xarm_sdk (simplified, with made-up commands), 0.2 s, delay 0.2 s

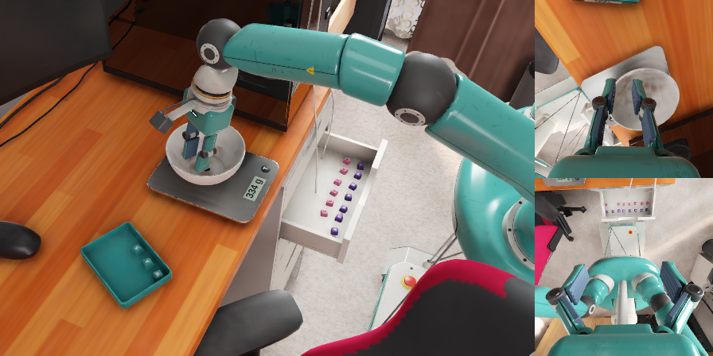R 438 -23 679, 0 0 -100, 0 -100 0, 96. L 670 281 377, 14 11 -98, 89 -46 8, 24. Camera 346 884 1116, 20 -62 -76, -92 -38 7
right.set_servo_cartesian([437.8, -22.8, 678.5, -180.0, 0.1, 0.0])
right.set_gripper_position(850)
left.set_servo_cartesian([670.3, 281.3, 376.6, 175.6, -9.6, 63.6])
left.set_gripper_position(210)

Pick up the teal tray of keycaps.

right.set_servo_cartesian([438.0, -22.9, 678.5, -180.0, 0.0, 0.0])
left.set_servo_cartesian([663.1, 385.5, 367.7, 178.4, -15.6, 63.4])
